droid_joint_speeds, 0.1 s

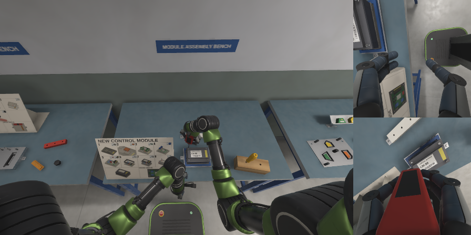R joints -11 1 110 29 -83 134, 487 -89 203, 0 0 -100, -50 -87 0, 35, tips 0 -27 144, 12 24 146, -12 26 146. L joints -46 -12 108 26 -110 36, 262 -43 107, 18 -26 -95, -96 17 -23, 58, tips 0 38 145, 12 -37 147, -12 -37 146. Torso joints 823. Base. Camera 105 -2 968, 58 -1 -82, -2 -100 0

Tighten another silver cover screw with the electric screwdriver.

[0.00, -0.01, -0.05, 0.00, 0.06, -0.03, 0.84, 0.000, 0.000, 0.000, 0.000, 0.000, 0.000, 0.000, 0.000, 0.000, 0.00, 0.00, 0.00, 0.00, 0.00, 0.00, 0.54, 0.000, 0.000, 0.000, 0.000, 0.000, 0.000, 0.000, 0.000, 0.000, 0.000, 0.000, 0.000, 0.00]
